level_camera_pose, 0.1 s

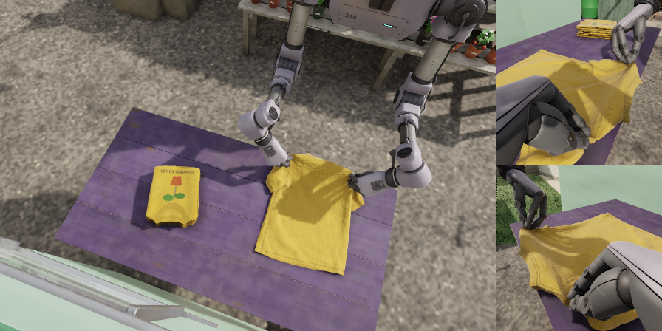R 165 1063 518, 49 84 24, 35 6 -93, 0, tips 14 43 125, 21 53 126, 5 54 125, -11 47 121, -28 48 109. L 400 1064 436, -23 83 50, 86 -7 51, 0, tips 12 -40 125, 21 -50 125, 5 -53 125, -11 -47 121, -28 -49 109. Base. Camera 1138, 1 91 41, 100 -1 0
R541766379549584524535506407000t500500500i500500500m500500500r500500500l500500500 L600766359477583550586493551000t500500500i500500500m500500500r500500500l500500500 B500500500

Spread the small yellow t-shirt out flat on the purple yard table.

R541766379549584524535506407001t505527487i499484493m500493497r500501500 Lt506470487i499516493m500507496r500500501
